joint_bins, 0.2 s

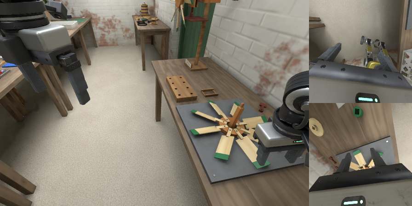R joints 98 44 -100 115 -94 95 -128, 401 -204 201, 5 -24 -97, -31 92 -24, 58. L joints 4 120 23 127 -50 92 -137, 278 293 376, 0 0 -100, 0 -100 0, 110. Torso joints 455. Base. Camera 120 29 539, 73 26 -63, 34 -94 0

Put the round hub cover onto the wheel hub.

128 128 128 128 128 128 128 134 128 128 128 128 128 128 128 255 128 128 128 128
